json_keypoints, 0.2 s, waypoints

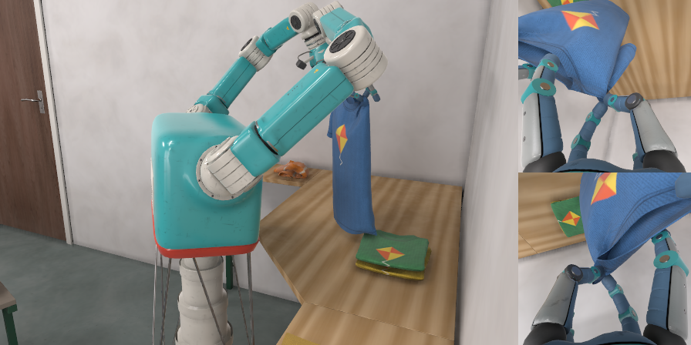R 433 -86 446, 46 -7 -88, 88 -6 47, 0, tips 0 -9 122, 76 0 121, 0 4 119, -75 0 122. L 432 86 462, 46 -10 -88, -80 38 -46, 0, tips 0 8 121, 75 0 122, 0 -4 119, -83 0 119. Base. Camera -127 -1104 564, 25 93 -28, 97 -26 0
{"right": {"points": [377.1, -77.0, 552.2, 423.7, -85.4, 441.5, 441.4, -86.5, 450.9], "thumb": [0.0, -9.1, 121.5], "index": [75.8, 0.0, 121.5], "middle": [0.0, 3.6, 118.9], "ring": [-75.1, 0.0, 121.7]}, "left": {"points": [376.5, 97.6, 568.2, 423.7, 89.9, 457.7, 439.7, 82.3, 466.9], "thumb": [0.0, 7.6, 121.4], "index": [75.2, 0.0, 121.8], "middle": [0.0, -4.0, 119.1], "ring": [-83.0, 0.0, 118.8]}, "base": [0.0, 0.0, 0.000]}

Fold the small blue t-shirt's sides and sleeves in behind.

{"right": {"points": [377.0, -77.1, 552.3, 423.7, -85.4, 441.6, 441.3, -86.6, 451.0], "thumb": [0.0, 13.8, 103.7], "index": [75.0, 0.0, 121.6], "middle": [0.0, -23.3, 94.9], "ring": [-75.9, 0.0, 121.5]}, "left": {"points": [376.5, 97.7, 568.3, 423.6, 90.0, 457.8, 439.7, 82.3, 467.0], "thumb": [0.0, -14.2, 104.6], "index": [75.1, 0.0, 121.9], "middle": [0.0, 22.9, 95.2], "ring": [-84.6, 0.0, 117.4]}}
